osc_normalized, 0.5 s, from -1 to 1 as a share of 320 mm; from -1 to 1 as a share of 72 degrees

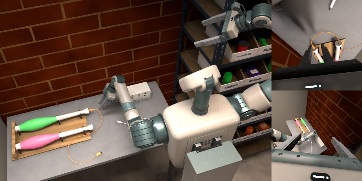R 315 -112 868, 58 59 -56, 77 -61 16, 128. L 701 345 118, 8 52 -85, -99 13 -1, 36. Base. Camera -588 459 1600, 66 -19 -73, -30 -95 -2

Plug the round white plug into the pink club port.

[0.000, 0.000, 0.000, 0.000, 0.000, 0.000, -1.00, -0.207, -0.224, -0.120, 0.012, -0.005, -0.245, 0.44, 0.000, 0.000, 0.000]
